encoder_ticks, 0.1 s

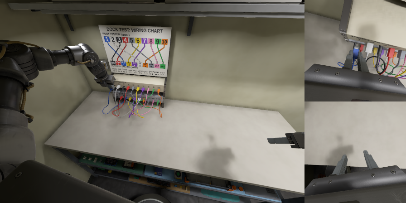R joints 129 71 -123 128 -65 -3 -55, 473 -400 244, 41 14 -90, 34 -94 1, 50. L joints 110 51 -123 81 -58 1 -51, 646 482 197, 37 5 -93, 13 -99 0, 15. Torso joints 810. Base. Camera 130 24 651, 70 21 -69, 29 -96 0
3512,2856,645,3504,1311,2008,1425,50,3303,2623,653,2974,1390,2064,1468,15,810,0,0,2048

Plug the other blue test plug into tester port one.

3512,2856,645,3503,1311,2008,1425,50,3301,2619,653,2965,1391,2068,1465,0,810,0,0,2048
